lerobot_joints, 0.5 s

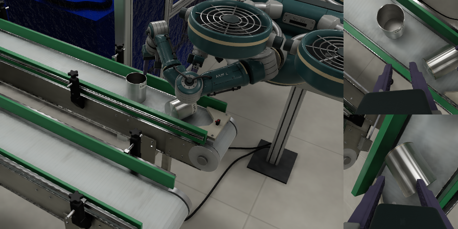R joints 77 18 -93 101 -102 56 -120, 304 77 135, 3 49 -87, 41 -80 -43, 54. L joints 65 49 -46 97 79 -94 -7, 414 195 238, 25 -28 -93, -73 -68 0, 29. Torso joints 525. Camera -155 1210 1006, 32 -70 -64, -88 -47 8
{"right_j1.pos": 76.6, "right_j2.pos": 18.4, "right_j3.pos": -93.3, "right_j4.pos": 101.4, "right_j5.pos": -102.5, "right_j6.pos": 56.1, "right_j7.pos": -120.1, "right_grip.pos": 68, "left_j1.pos": 65.4, "left_j2.pos": 48.6, "left_j3.pos": -46.2, "left_j4.pos": 97.2, "left_j5.pos": 78.8, "left_j6.pos": -94.0, "left_j7.pos": -7.1, "left_grip.pos": 36, "t1.pos": 524.5}

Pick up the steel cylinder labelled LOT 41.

{"right_j1.pos": 67.7, "right_j2.pos": 28.8, "right_j3.pos": -91.3, "right_j4.pos": 112.8, "right_j5.pos": -118.5, "right_j6.pos": 48.1, "right_j7.pos": -95.0, "right_grip.pos": 68, "left_j1.pos": 65.4, "left_j2.pos": 48.6, "left_j3.pos": -46.2, "left_j4.pos": 97.2, "left_j5.pos": 78.8, "left_j6.pos": -94.0, "left_j7.pos": -7.1, "left_grip.pos": 36, "t1.pos": 524.5}
